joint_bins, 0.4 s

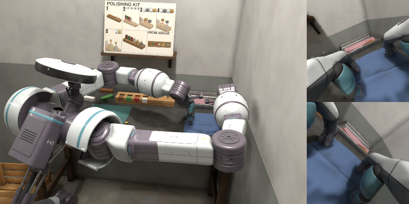R joints -24 103 72 102 83 -57 2, 800 -501 828, 9 -19 -98, 93 37 1, 77, tips 22 9 153, 30 107 154, 5 107 154. L joints 140 -6 -90 89 58 -98 118, 735 -330 828, 11 -17 -98, -93 -37 -4, 54, tips 21 -21 153, 30 -95 155, 6 -95 154. Torso joints 166. Base. Camera -586 -866 1582, 78 46 -43, 52 -85 3

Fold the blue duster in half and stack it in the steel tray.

127 128 127 128 127 130 128 165 128 128 128 128 128 128 128 128 128 126 128 127 128 127 129 129 117 128 128 128 128 128 128 128 128 128 128 128 128 128
